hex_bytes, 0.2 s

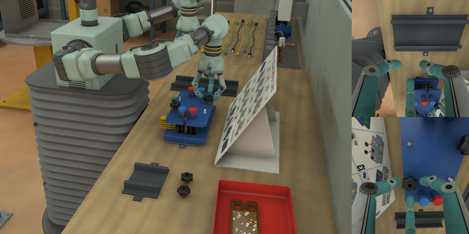R 123 578 1308, -2 100 5, -73 -5 68, 44, tips 0 -30 146, 26 15 146, -26 15 147. L 53 518 1591, 0 100 -1, 96 0 29, 43, tips 0 29 147, 26 -15 146, -25 -15 146. Base. Camera 692, 1 46 89, 100 -1 0

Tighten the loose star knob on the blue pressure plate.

8017FC7FD80D8032AEB0480080D807800800800800800800800800800800800800B16800800800800800800800800800800800800
